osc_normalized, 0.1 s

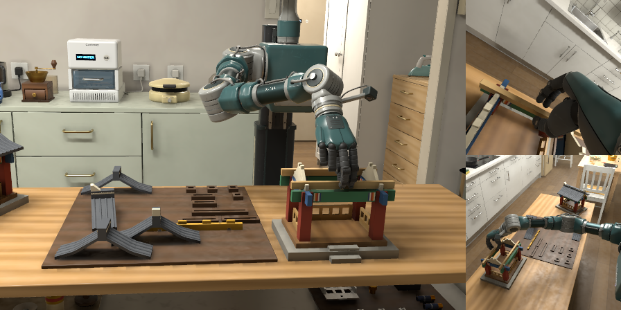R 740 -18 164, 6 8 -100, 100 -5 6, 22, tips 15 28 125, 24 65 125, 6 65 125, -10 41 63, -22 40 56. Base. Camera 1744 -375 480, -96 12 -25, 11 99 3

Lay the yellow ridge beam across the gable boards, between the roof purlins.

[-0.002, -0.002, 0.026, 0.000, 0.000, 0.000, 0.52, 0.000, 0.000, 0.000, 0.000, 0.000, 0.000, 0.000, 0.000, 0.000, 0.000, 0.000, 0.000, 0.000, 0.000, 0.000, 0.000, 0.000, 0.000]
